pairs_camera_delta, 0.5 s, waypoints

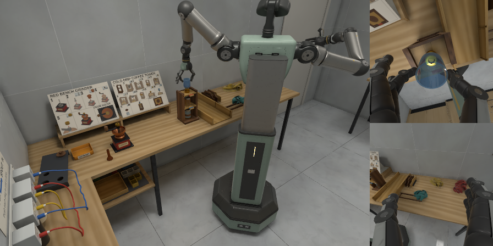R 921 -601 1753, -66 -3 75, 68 -45 58, 126, tips 0 -75 145, 23 74 147, 0 74 147, -23 74 147. L 15 -338 1785, 4 84 54, 99 -12 12, 52, tips 0 36 145, 23 -78 145, 0 -33 146, -23 -78 145. Base. Camera 997, -3 -85 -52

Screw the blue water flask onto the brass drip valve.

R: position x=+0 y=+0 z=+0 index index_x=+0 index_y=+0 index_z=+0 middle middle_x=+0 middle_y=+0 middle_z=+0 ring ring_x=+0 ring_y=+0 ring_z=+0 | L: position x=+0 y=+1 z=-1 rotation rx=+1.1 ry=+23.9 rz=+14.8 grip=-15 thumb thumb_x=+0 thumb_y=-11 thumb_z=-2 index index_x=+0 index_y=+0 index_z=+0 middle middle_x=+0 middle_y=+15 middle_z=-3 ring ring_x=+0 ring_y=+0 ring_z=+0 | base forward=+0 left=+0 turn_left=+0.0
